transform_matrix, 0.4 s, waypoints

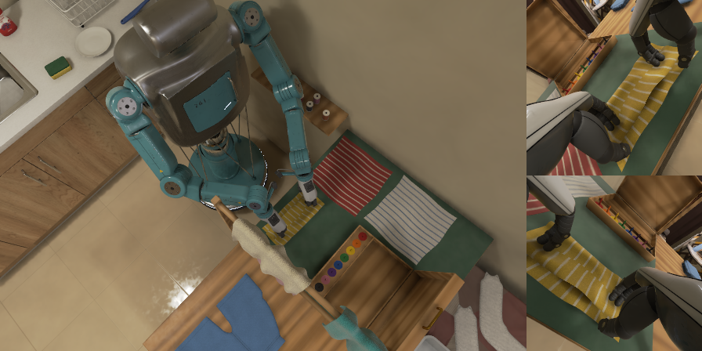R 543 -86 823, -17 0 -99, 98 -1 -17, 35, tips 15 22 124, 20 72 125, 4 72 125. L 535 76 823, -17 3 -99, -97 19 17, 35, tips 15 -22 124, 21 -72 125, 4 -72 125. Base. Camera 807 -276 2226, -30 19 -94, 66 75 -6
right matrix: 0.015 0.985 -0.172 0.543 1.000 -0.015 0.005 -0.086 0.002 -0.172 -0.985 0.823; gripper: 0.035; thumb: 0.015 0.022 0.124; index: 0.020 0.072 0.125; middle: 0.004 0.072 0.125
left matrix: -0.192 -0.967 -0.169 0.535 -0.981 0.189 0.034 0.076 -0.001 0.172 -0.985 0.823; gripper: 0.035; thumb: 0.015 -0.022 0.124; index: 0.021 -0.072 0.125; middle: 0.004 -0.072 0.125
base: 0.000 0.000 0.000

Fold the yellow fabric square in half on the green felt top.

right matrix: 0.016 0.984 -0.175 0.530 1.000 -0.015 0.004 -0.088 0.001 -0.176 -0.984 0.823; thumb: 0.015 0.022 0.125; index: 0.021 0.071 0.125
left matrix: -0.193 -0.966 -0.175 0.522 -0.981 0.189 0.035 0.075 -0.001 0.178 -0.984 0.821; thumb: 0.015 -0.022 0.125; index: 0.022 -0.072 0.125; middle: 0.004 -0.071 0.126
